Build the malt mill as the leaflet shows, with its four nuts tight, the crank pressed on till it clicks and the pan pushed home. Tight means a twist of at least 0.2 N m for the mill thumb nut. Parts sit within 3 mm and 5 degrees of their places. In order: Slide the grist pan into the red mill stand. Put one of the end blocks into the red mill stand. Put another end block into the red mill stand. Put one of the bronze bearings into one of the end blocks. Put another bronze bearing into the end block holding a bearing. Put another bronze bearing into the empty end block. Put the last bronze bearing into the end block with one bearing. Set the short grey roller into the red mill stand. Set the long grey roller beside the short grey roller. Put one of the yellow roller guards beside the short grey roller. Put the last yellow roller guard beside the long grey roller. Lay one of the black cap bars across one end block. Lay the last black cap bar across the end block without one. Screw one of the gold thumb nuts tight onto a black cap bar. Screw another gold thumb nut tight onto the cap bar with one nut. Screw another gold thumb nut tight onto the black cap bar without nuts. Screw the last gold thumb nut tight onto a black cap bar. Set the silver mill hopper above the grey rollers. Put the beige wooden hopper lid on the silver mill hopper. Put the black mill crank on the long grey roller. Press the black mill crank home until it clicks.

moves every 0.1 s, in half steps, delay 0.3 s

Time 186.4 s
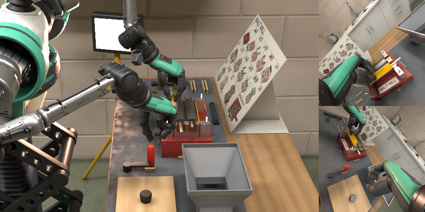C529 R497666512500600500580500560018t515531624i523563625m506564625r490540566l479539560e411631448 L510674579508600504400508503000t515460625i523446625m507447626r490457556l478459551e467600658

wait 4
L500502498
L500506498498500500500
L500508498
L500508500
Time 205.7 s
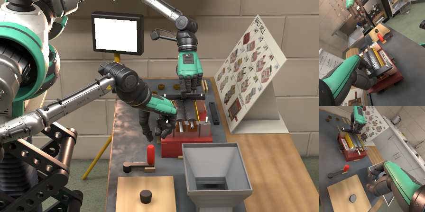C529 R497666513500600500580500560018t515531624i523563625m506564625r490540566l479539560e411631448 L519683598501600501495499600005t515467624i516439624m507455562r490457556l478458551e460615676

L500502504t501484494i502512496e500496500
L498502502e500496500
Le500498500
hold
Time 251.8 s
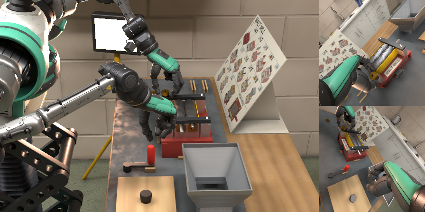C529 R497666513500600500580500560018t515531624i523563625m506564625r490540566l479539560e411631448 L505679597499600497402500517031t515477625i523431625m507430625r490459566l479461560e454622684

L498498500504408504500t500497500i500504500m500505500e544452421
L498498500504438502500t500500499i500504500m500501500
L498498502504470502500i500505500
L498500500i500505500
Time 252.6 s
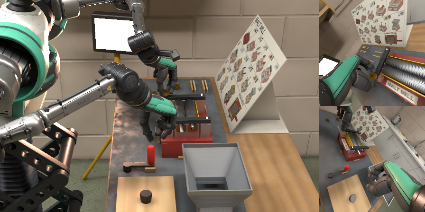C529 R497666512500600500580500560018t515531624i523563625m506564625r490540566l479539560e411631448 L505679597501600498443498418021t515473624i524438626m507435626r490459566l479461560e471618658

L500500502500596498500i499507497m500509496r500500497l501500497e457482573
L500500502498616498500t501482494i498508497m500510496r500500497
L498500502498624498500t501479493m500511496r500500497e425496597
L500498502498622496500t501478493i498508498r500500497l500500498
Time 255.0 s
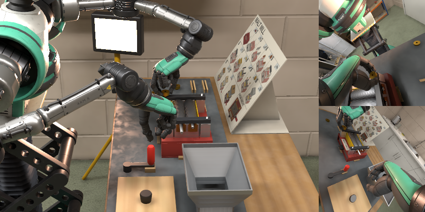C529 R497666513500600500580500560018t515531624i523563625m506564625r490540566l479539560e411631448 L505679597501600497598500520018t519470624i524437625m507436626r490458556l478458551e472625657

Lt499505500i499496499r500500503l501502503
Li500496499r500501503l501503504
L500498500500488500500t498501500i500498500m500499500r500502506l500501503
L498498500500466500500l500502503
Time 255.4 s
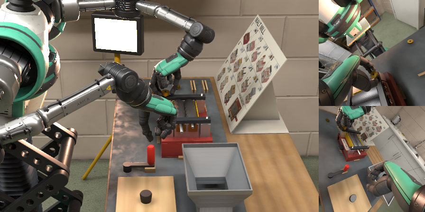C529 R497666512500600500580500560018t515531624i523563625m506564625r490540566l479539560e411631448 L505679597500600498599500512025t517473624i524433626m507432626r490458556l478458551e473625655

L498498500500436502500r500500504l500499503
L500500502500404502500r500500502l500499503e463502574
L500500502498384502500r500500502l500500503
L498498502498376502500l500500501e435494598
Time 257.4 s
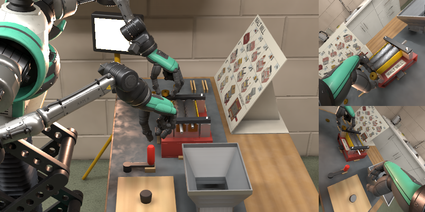C529 R497666513500600500580500560018t515531624i523563625m506564625r490540566l479539560e411631448 L505679597500600497400500502031t515476624i524430625m506430625r490460566l479460560e457623681

L500496500504428502500t500496500i500504500m500505500e532458436
L498498502504460502500t500501500m499500500
Li500504500m500500499
Li500504500
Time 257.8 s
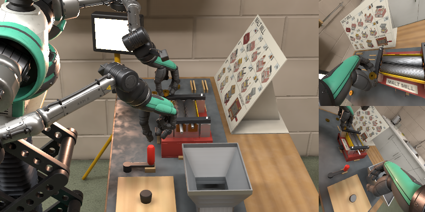C529 R497666512500600500580500560018t515531624i523563625m506564625r490540566l479539560e411631448 L505679596501600496430498429022t515472624i524434625m507434625r490460566l479460560e469620663

L500500500500506500500t500497499i500499500m500502499
L500500498500528500500t501490498i499502499m500505499r500500499l500500499
L498500500500554500500t501488497i499503498m500506498r500500497l500500497
L498498502498586498500e461482566
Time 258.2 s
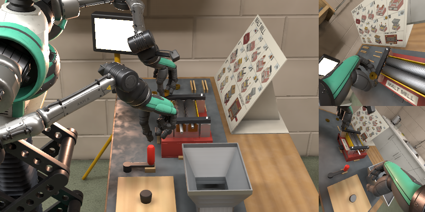C529 R497666513500600500580500560018t515531624i523563625m506564625r490540566l479539560e411631448 L505679597501600498443499418021t515473625i524438625m506434625r490460566l479460560e471618658

L500500502498612498500t500489497i500504499m499507498r500500497l501500497
L500498502498624498500t499487496i499504499m499507497r500500497e427492597
L500498502500624496500t499484495i499505499m500508497r500500497l501500498
L500498502498616496500t498482494i499506498r500500497l500500498e427502573
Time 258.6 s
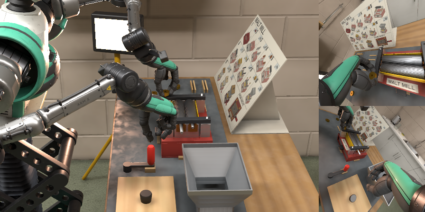C529 R497666512500600500580500560018t515531624i523563625m506564625r490540566l479539560e411631448 L505679596500600498418499443017t517470624i523439624m507436625r490460564l479460557e467617666

L500498502498608496500t498480493i499507498m500509496r500500497l500500498
L502498502496600498500t498479493m499510496l500500498
L504498502496590498500t498480493r500499498l500499498
L506498502496584498500
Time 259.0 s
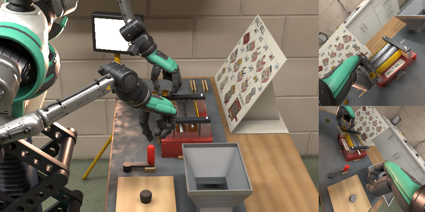C529 R497666513500600500580500560018t515531624i523563625m506564625r490540566l479539560e411631448 L504679596500600499403500524016t517469624i523439624m506437625r490460560l479460555e454616683

L506498500498582496500
L506498500498584496500t497480493r499499499l500499499
L508498501498584498500e525550484
L508498501498594498500e540558469
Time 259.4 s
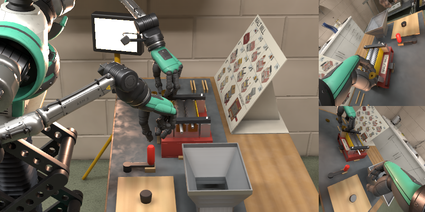C529 R496666513500600500580500560018t515531624i523563625m506564625r490540566l479539560e411631448 L504679597500600499438501578015t517469624i523440624m505437625r491459558l479459552e448617689

L508498499498610498500t495479492r500499499e558546448
L508498497498622498500e571524427
L508498497498626498500e574512413
L506498494498626498500e573502403
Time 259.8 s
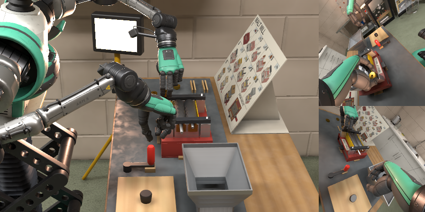C529 R496666513500600500580500560018t515531624i523563625m506564625r490540566l479539560e411632448 L504680597501600499494501600015t518469624i523439624m505437625r490458557l478458551e452625685

L506498494500626498500t495483494m500509496r500499500e565490398
L505498492500608498500t497492498i500503499m500504498
L505498492500584500500t500501500i500501500m500501500r500501500
L503498492500552500500t500501500i500499500m500499500r500501500e519492455
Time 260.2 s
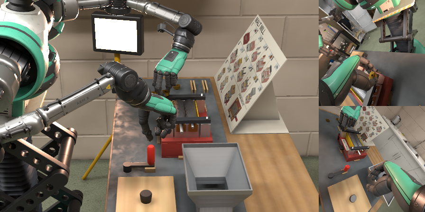C529 R496666513500600500580500560018t515531624i523563625m506564625r490540566l479539560e411631448 L504680598501600498572501569015t518468624i523439625m506437625r490458556l478458551e465628670

Lt499502500i499499500m500499500
Lt499502500i499499500m500498500
Lt499503500i499498500m500496500
L500498500t498505500i500497499m500496500r500500503l500500503
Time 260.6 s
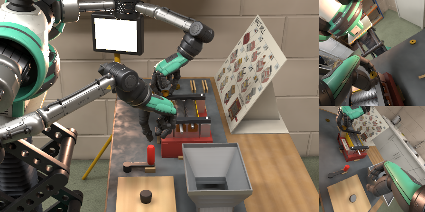C529 R497666513500600500580500560018t515531624i523563625m506564625r490540566l479539560e411631448 L505679597500600497599500515019t519470624i524436625m506436625r490458556l478458551e472627656

Lt497504500i500496499r500501504l500501503
L500498500500496500500i500497500r500501507l501502506
L498498500500474500500
L498498500500446502500r500501504l500500503
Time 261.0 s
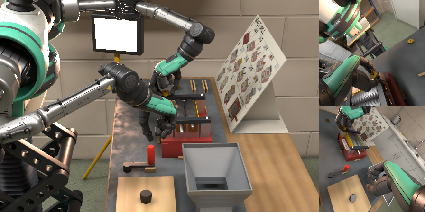C529 R497666512500600500580500560018t515531624i523563625m506564625r490540566l479539560e411631448 L505679596500600497599500513026t518474624i523433625m506432625r490458557l478458552e472626655

L500498500500412502500r500500502l500500502e470504564
L500500502500388502500r500500502
L498500502500376502500m501499500e437498598
L498498502498374504500l500501501
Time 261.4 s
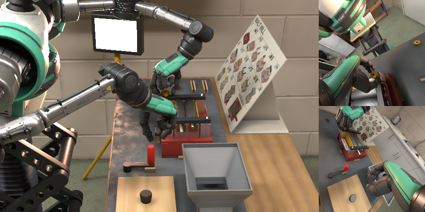C529 R497666512500600500580500560018t515531624i523563625m506564625r490540566l479539560e411631448 L505679596501600498595500531030t516476624i523430625m506431625r490460564l479460558e471627659

L498498500498376502500e428484583
L500498500498378502500
L498498498498392502500
L498496498498406502500e458470535
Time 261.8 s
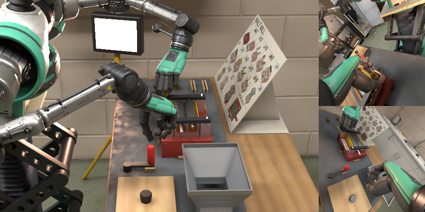C529 R497666513500600500580500560018t515531624i523563625m506564625r490540566l479539560e411631448 L505679597500600499542501591031t515476624i523430625m506430625r490460566l479461559e460627677

L498498500498412500500
L498498500500414500500
L498500498500414502500e496518504
L500500498500412502500e511540493
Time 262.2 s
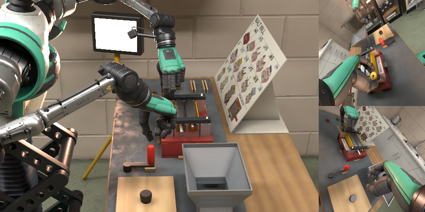C529 R497666513500600500580500560018t515531624i523563625m506564625r490540566l479539560e411632448 L505679597500600499466501594031t515476624i523430625m507430625r490460566l478461560e450622688

L500500500500402502500
L500500500502394502500
L502500498502384502500
L502500498502378502500t500498500i500502500m500503500e580506417
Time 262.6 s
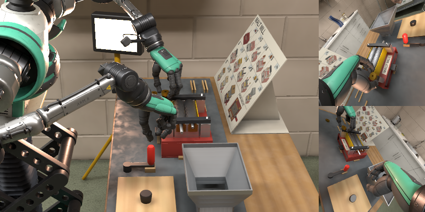C529 R497666512500600500580500560018t515531624i523563625m506564625r490540566l479539560e411631448 L505679597499600498418501558031t515476624i523430625m507430625r490460566l478461560e448623689

L500500500504374502500t500496500i500504500m500505500
L500498500504378504500i500504500m500505500e571490401
L498500498504398504500t499497500i500504500m500505500e554464411
L500498500504426502500t499497500i500504500m499500500e535448432
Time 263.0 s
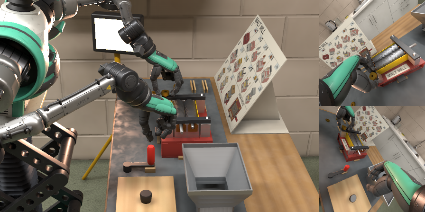C529 R497666513500600500580500560018t515531624i523563625m506564625r490540566l479539560e411631448 L505679596500600496402499482030t515476624i523430625m507430625r490460566l478461560e460626677

L498498502504458502500t500497500i500504500
Lt500499500i500504500
Li501500500m500501500
L498500500500504500500t500494499i500502499m500504499r500500499l500499499e500488500
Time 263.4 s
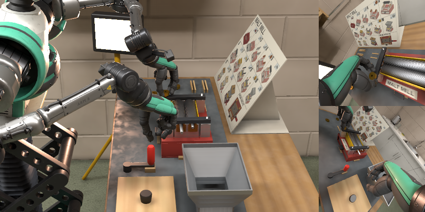C529 R497666512500600500580500560018t515531624i523563625m506564625r490540566l479539560e411631448 L505679596501600497437498422022t515472624i523436625m507434626r490460566l478461560e470621660

L498500500500526500500t501489497i499504498m500506498r500500497l501500497e491466513
L500500500500552500500l501499497
L500498500500584500500t500489497i499506499m500505498r500500497
L500500502498608498500t500487496i499506498m500506497r500500497l501500498
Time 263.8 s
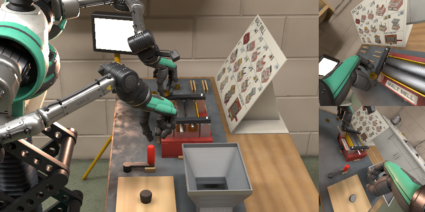C529 R497666513500600500580500560018t515531624i523563625m506564625r490540566l479539560e411631448 L505679597501600498443498418020t515471624i524437625m506435625r490460566l478461559e471619658

L500498502498622496500t501485495i499507498m500507497l500500498
L500498502498624496500t501482494i499508497m500508497r500500497l500500498e421502595
L500498502498618496500t501480493m500508497l500500498
L500498502498610496500t501479493i499509497r500499497l500499498
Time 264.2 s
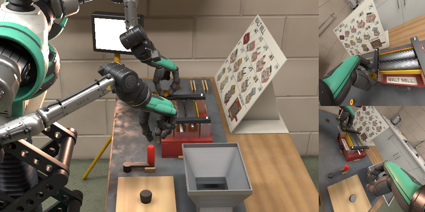C529 R497666512500600500580500560018t515531624i523563625m506564625r490540566l479539560e411631448 L505679596499600498409499459017t515470624i523438625m506436625r490460562l479460556e465615670

L502498500498598496500m500509497l500499498e455500537
L504498500498588498500t500480493r499499498l500499498
L504498500496582498500
L506498500496582498500
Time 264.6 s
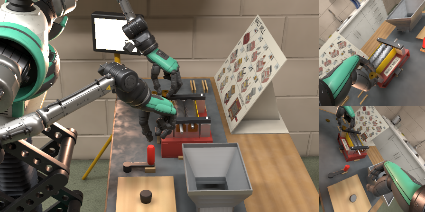C529 R497666513500600500580500560018t515531624i523563625m506564625r490540566l479539560e411631448 L504679596500600499409500540016t516469624i524439625m506437625r491459559l479460553e451616686

L506498500498582498500r500499499l500499499
L506498498498582498500
L506498498498590498500
L506498498498604498500
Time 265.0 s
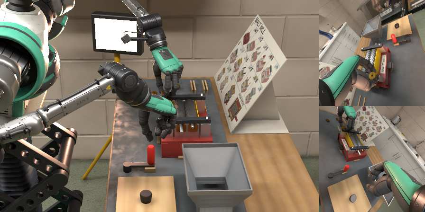C529 R496666513500600500580500560018t515531624i523563625m506564625r490540566l479539560e411631448 L504679597500600499448501585016t516470624i524439625m506437625r490459557l478459552e448617688

L506498496498616500500
L506498496498622500500e574518419
L504498494500626498500
L504498494500626498500e567500398
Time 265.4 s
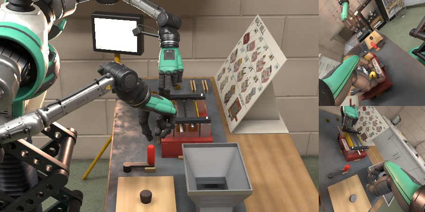C529 R496666513500600500580500560018t515531624i523563625m506564625r490540566l479539560e411631448 L504679597501600499510501600016t517469624i524439625m507437625r490458556l478458551e454623683

L504498494500616498500t498489497i499505499m500505498
L502498494500592500500t500499500i500501500m500501500
L502498494500562500500t500501500i500500499m500500499
L500498494502530500500t499502500i500499500m500499500
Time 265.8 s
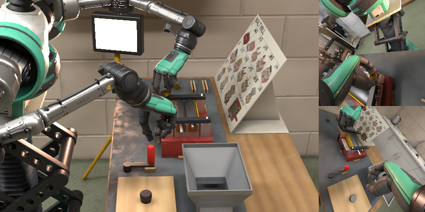C529 R497666513500600500580500560018t515531624i523563625m506564625r490540566l479539560e412631448 L504680597501600498582500557016t518469624i524438625m507437625r490458556l478458551e467626666

Lt498502500i499499500m500498500
Lt499502500i499499500m500498500
Lt499504500i499496500m500496500r500501502l500501501
Lt498504500i499495500m500496500r500502506l501502505
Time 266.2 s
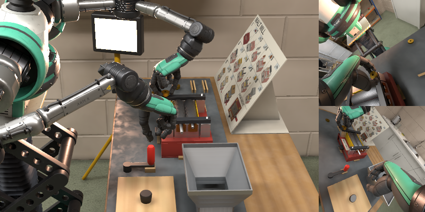C529 R497666512500600500580500560018t515531624i523563625m506564625r490540566l479539560e411631448 L505679597501600497599500513021t518471624i525435625m507435625r490458556l478458551e472626655

L500498500500498500500i500497500l500501504
L500498500500480502500i500499500l501502504e495496512
L500500500500456502500r500500502l501502503
L498500500500422502500r500500502l501501503
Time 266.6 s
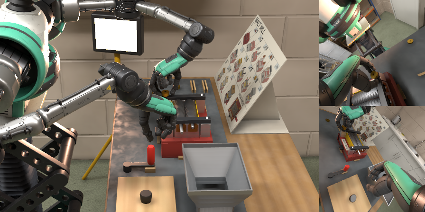C529 R497666512500600500580500560018t515531624i523563625m506564625r490540566l479539560e411631448 L505679596501600498599500513028t517475624i524431625m507431625r490459559l478459553e472626655

L498500500500394502500r500500502e456502583
L498498502500378502500r500500502
L498498502498376502500r500500502l500500501e431490596
L498498500498376502500l500500501
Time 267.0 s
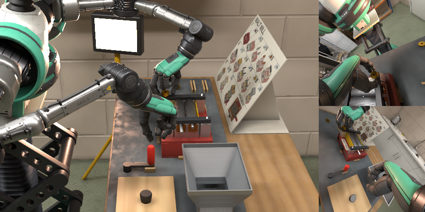C529 R497666512500600500580500560018t515531624i523563625m506564625r490540566l479539560e411631448 L505679596501600498591500541031t516476624i524430625m507430625r490460563l479462557e470626661

L500498500498378502500
L500498500498390502500e442464552
L498498500498406502500
L498498498498414500500
